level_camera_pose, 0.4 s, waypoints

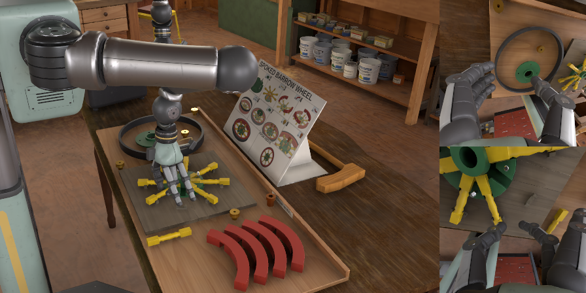R -157 741 1071, -8 99 -10, 65 -2 -76, 20, tips 0 -20 145, 23 100 132, 0 18 147, -23 100 131. L -206 630 1630, 3 97 -24, 44 -23 -87, 64, tips 0 42 145, 23 -39 147, 0 -39 147, -23 -39 147. Base. Camera 1587, 0 49 87, 100 0 0
R461685518492599490565498424020t500500500i500500500m500500500r500500500 L449658657503597476544477413064t500500500i500500500m500500500r500500500 B500500500

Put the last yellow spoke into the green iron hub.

R465687491490599493544499410020i500503497r500502498 L449657657503597476544477413064
